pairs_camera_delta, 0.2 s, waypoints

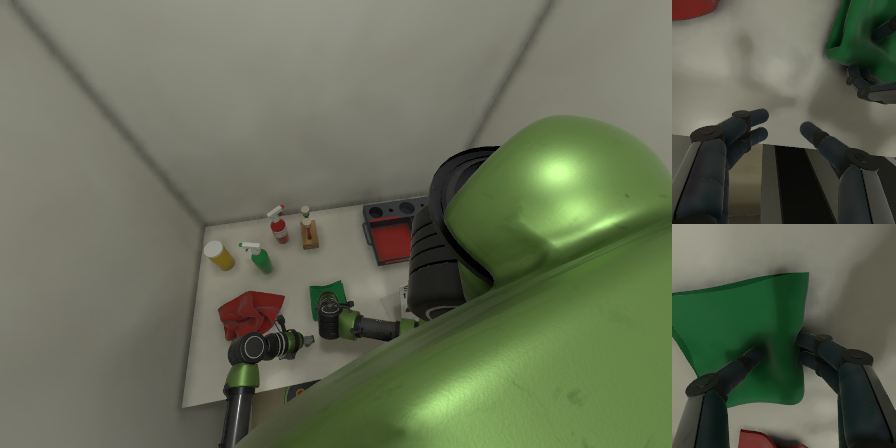R -25 335 921, 0 53 85, 15 84 -53, 35, tips 0 -29 145, 12 22 147, -12 23 147. L -120 403 799, 15 52 84, 93 -36 5, 34, tips 0 26 146, 12 -25 147, -12 -25 147. Base. Head -38 57. Camera 1781, 0 -54 -84

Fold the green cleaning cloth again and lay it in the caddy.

R: position x=+1 y=+2 z=+1 rotation rx=-0.6 ry=+0.1 rz=-0.1 grip=-10 thumb thumb_x=+0 thumb_y=+4 thumb_z=+0 index index_x=+0 index_y=-6 index_z=+0 middle middle_x=+0 middle_y=-5 middle_z=+0 | L: position x=+0 y=+0 z=+0 grip=-1 thumb thumb_x=+0 thumb_y=+0 thumb_z=+0 index index_x=+0 index_y=+0 index_z=+1 middle middle_x=+0 middle_y=+0 middle_z=+1 | base forward=+0 left=+0 turn_left=+0.0
